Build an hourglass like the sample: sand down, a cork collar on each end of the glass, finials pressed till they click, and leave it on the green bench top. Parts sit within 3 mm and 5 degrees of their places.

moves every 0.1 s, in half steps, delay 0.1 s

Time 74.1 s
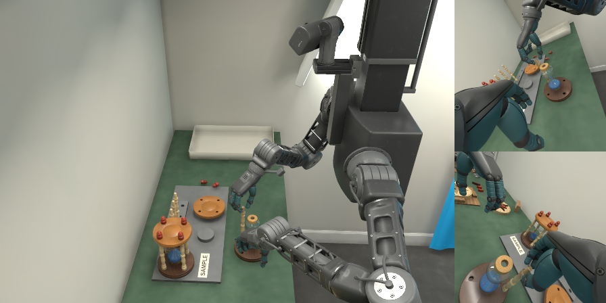C534 R512751537498600497413497450022t515529624i524565625m506565625r490540565e578749613 L520752478500600500553500415066t515493624i521413626m504412625r488412622e585685388

R397476529501508498500i500501500
R376488534501510498500
R370490535502510501500
R371490538502510501500
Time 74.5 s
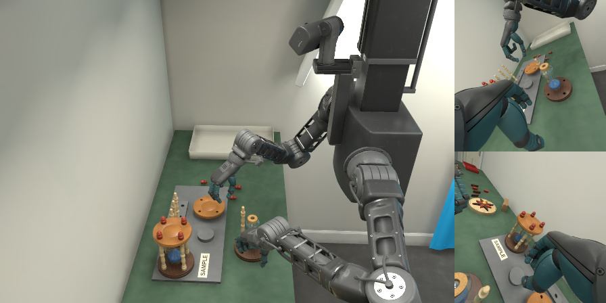C534 R489746543500600498410499456024t515527624i524567626m506567625r490540566e563743609 L520752478500600500553500415066t515493624i521413626m504412625r488412622e585685388

R371490538502510501500
R376492534502510501500e430448498
R387494531502510501500e434442504
R412504526502508501500e454458500
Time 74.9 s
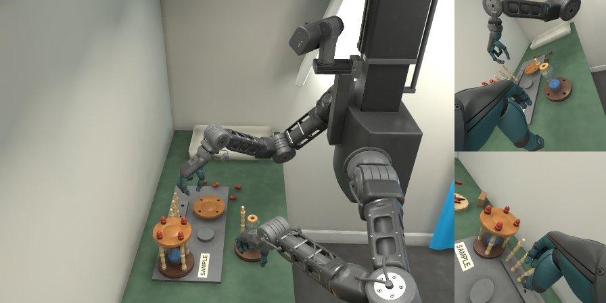C534 R461744551500600500407500462024t515527624i524567626m506567625r490540566e548732608 L520752478500600500553500415066t515493624i521413626m504412625r488412622e585685388

R446520515
R474524506500502500500
hold
R497502501
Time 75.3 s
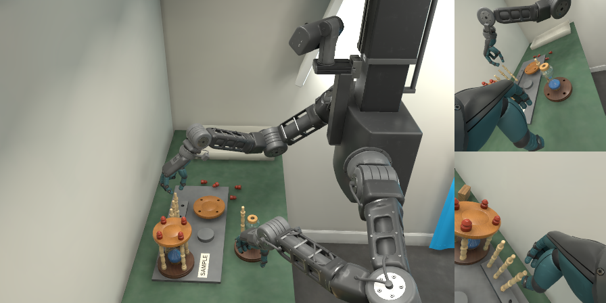C534 R451747554501600500406501465024t515527624i524567626m506567625r490540566e545729607 L520752478500600500553500415066t515493624i521413626m504412625r488412622e585685388

hold
hold
R500512500
R499528502
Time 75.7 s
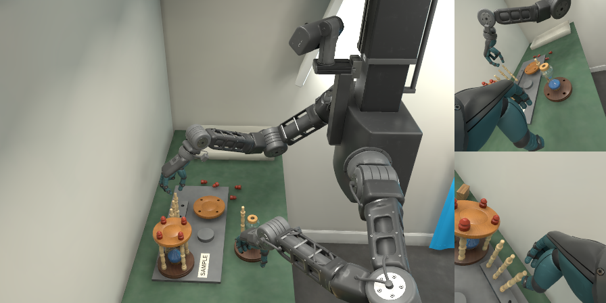C534 R451747554500600500406500465024t515527624i524567626m506567625r490540566e545730607 L520752478500600500553500415066t515493624i521413626m504412625r488412622e585685388

R499536502
R500534500i500498500m500499500
R500530500t500504500i500494500m500495500
R500530500
